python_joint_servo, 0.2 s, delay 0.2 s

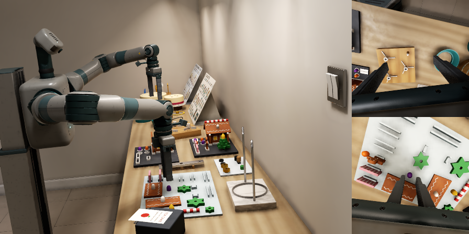R joints 113 66 -122 114 -86 76 35, 517 -411 69, 0 0 -100, 19 -98 0, 30. L joints 115 65 -101 101 -78 99 -129, 553 450 226, 0 0 -100, -28 96 0, 128. Torso joints 609. Base. Camera 411 -1873 643, 10 97 -23, 99 -13 -8
right.servo_j([1.973, 1.157, -2.130, 1.998, -1.506, 1.333, 0.602])
right.gripper.move(0.030)
left.servo_j([2.003, 1.142, -1.766, 1.759, -1.357, 1.731, -2.243])
left.gripper.move(0.128)
torso.move(0.609)
base.move(0.000, 0.000, 0.000)

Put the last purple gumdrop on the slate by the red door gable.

right.servo_j([1.913, 1.148, -2.140, 1.992, -1.550, 1.279, 0.616])
base.move(0.000, 0.000, 0.001)
